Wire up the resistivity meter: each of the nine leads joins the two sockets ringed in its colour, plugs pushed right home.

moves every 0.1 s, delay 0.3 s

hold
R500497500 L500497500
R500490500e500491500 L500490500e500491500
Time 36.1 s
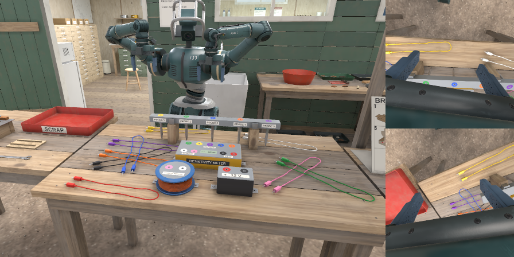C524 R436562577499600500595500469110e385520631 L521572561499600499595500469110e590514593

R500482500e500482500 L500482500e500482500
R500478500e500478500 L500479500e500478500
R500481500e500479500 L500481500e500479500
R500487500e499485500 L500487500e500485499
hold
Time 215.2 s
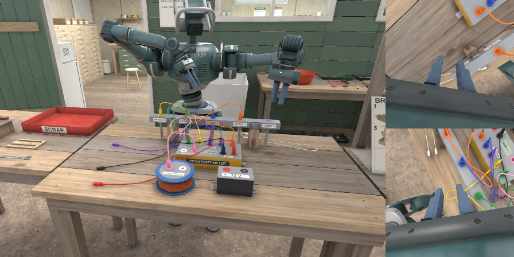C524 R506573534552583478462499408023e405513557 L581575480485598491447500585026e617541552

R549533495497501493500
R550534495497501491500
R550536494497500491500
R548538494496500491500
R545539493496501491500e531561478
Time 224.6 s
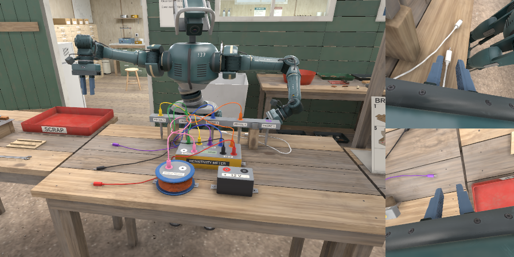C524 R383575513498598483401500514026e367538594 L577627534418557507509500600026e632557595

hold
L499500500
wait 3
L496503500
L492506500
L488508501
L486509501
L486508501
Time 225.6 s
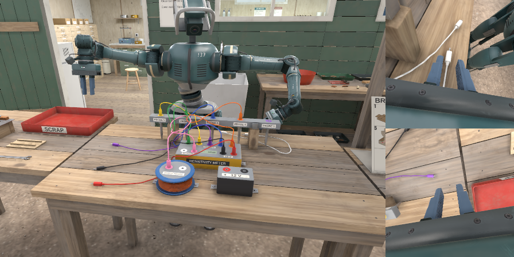C524 R383575513498598483401500514026e367538594 L576628534418557507509500600026e632557594

L489508501
L493508501
L497509501
L499508500
L499507500
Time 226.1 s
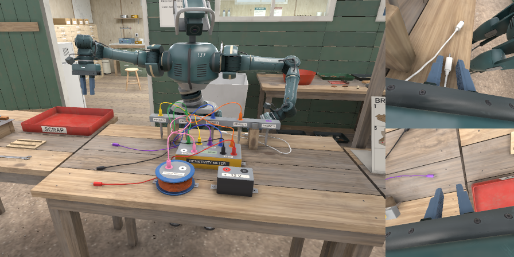C524 R383575513498598483401500514026e367538594 L569632535418557507509500600026e632557589

L499504500
hold
hold
L500502500500500499474
hold
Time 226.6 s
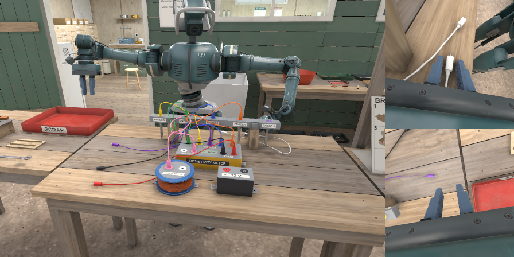C524 R383575513498598482401500514026e367538594 L569635535418557507509500600026e632557587

hold
hold
hold
hold
L499494501
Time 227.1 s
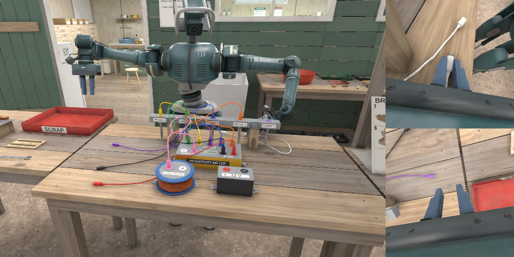C524 R383575513498598483401500514026e367539594 L569635535418557507509501600012e632557588

L499484500
L497467497500497499500
L495454494500492496500
L493448491501485492500
L492449488501478490500
L490452485502474489500
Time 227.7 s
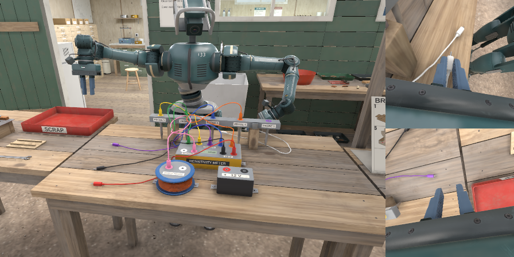C524 R383575513498598483401500514026e367539594 L567623533420560502503500600012e632557597

L489456483504472488500
L488462483506472488500e501496494
L488466484506472488500e501499480
L487467483507471489500
L486470482509470489500
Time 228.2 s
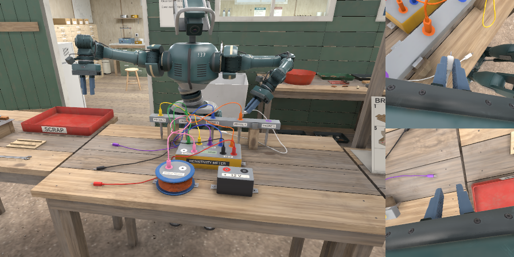C524 R383575513497598483401500514026e367538594 L562598526441576473458500591012e631554606

L485472481511469490500
L483473480511467491500
L480474480512466492500
L478477480514466493500
L476480480515466495500
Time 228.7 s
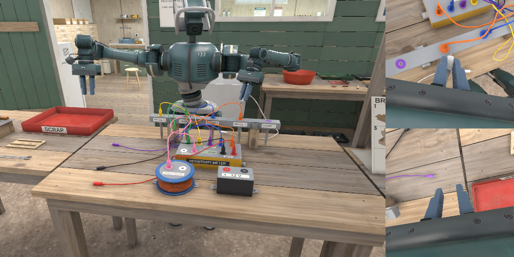C524 R383575513497598483401500514026e367538594 L554581516476590464416500555012e629552574

L474484480516467497500e454480444
L474487481515468499500e458474460
L476490483513472500500e467472475
L480493487510478501500e475476485
L486496491506485501500e484486491
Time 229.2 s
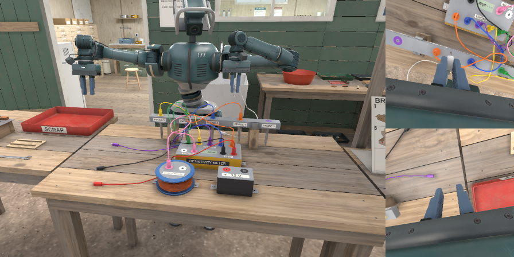C524 R383576513497598483401500514026e367539594 L541571505500599484400500496012e607542540

L493499495503492501500e492493496
L497500498e498498499
Le500500500
L500500500500500500500
hold
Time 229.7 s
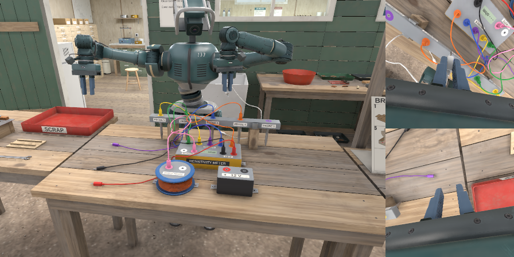C524 R383575513497598483401500514026e367538594 L535569501502600496404500472012e599534535

hold
L497499498501496501500
L492499494504492502500
L483499488507484503500
L474500483510476505500
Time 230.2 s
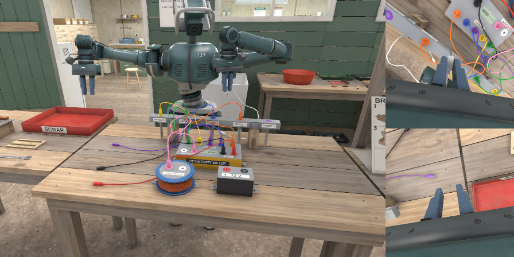C524 R383575513498598483401500514026e367538594 L534569501501600496405500469012e599534535

L468502478512470507500
L464506475512467509500
L463510474510467511500
L462514473509468512500
L463519473508468513500
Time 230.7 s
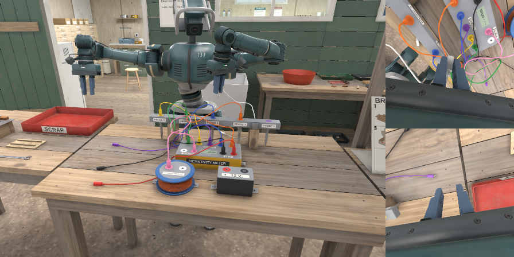C524 R383575513497598483401500514026e367538594 L520569491488598513428500431012e586535527

L464525473506468514500
L466532473503469514500
L469538474502471514500
L474545478501473513500
L480551483499476511500e507527500
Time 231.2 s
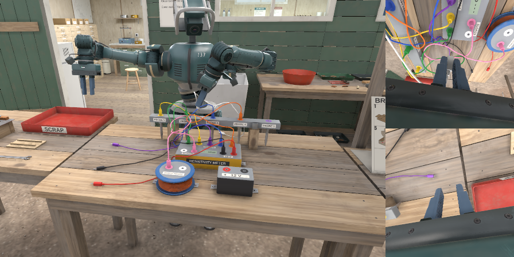C524 R383575513497598483401500514026e367538594 L501581476457590510479500402012e578544522

L488551489499485507500e504524501
L494546495e500521501
L497535498
L499523499499500500500
L501511500
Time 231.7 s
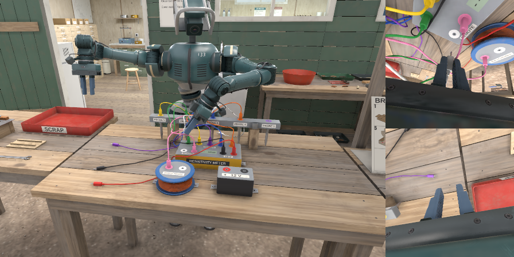C524 R383575513498598483401500514026e367539594 L491606468443582494512501401012e579558522

hold
hold
hold
hold
L499502500
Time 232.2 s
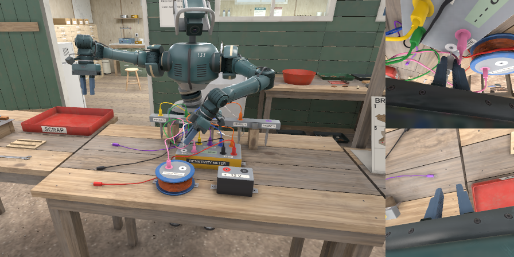C524 R383575513498598483401500514026e367539594 L491613468443582493512500401012e579561522

L498504500
L498506501
L499505500
hold
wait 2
L500495500
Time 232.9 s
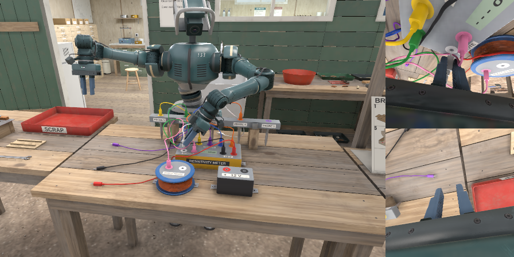C524 R383575513498598483401500514026e367539594 L490614468443582493512500401012e578562522

L500489500
L500483500
L500480501
L500480504
L500483507
L500491511
